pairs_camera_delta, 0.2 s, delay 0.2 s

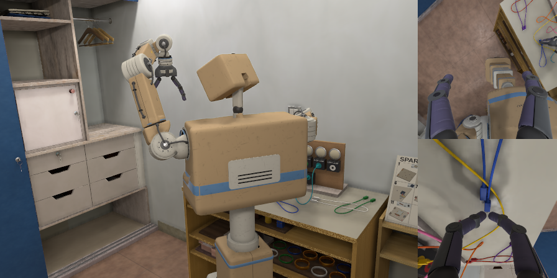R 287 271 1800, -10 91 41, -79 18 -59, 3, tips 0 -10 146, 0 9 146. L -180 -174 1419, 1 93 37, 95 -12 28, 126, tips 0 75 146, 0 -74 147. Base. Camera 741, -5 -97 -23

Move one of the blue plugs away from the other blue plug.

R: position x=+2 y=+13 z=+0 rotation rx=+0.6 ry=+2.1 rz=+0.8 grip=+17 thumb thumb_x=+0 thumb_y=-9 thumb_z=+0 index index_x=+0 index_y=+9 index_z=+0 | L: position x=+0 y=+0 z=+0 rotation rx=-0.1 ry=+0.0 rz=+0.0 | base forward=+0 left=+0 turn_left=+0.0
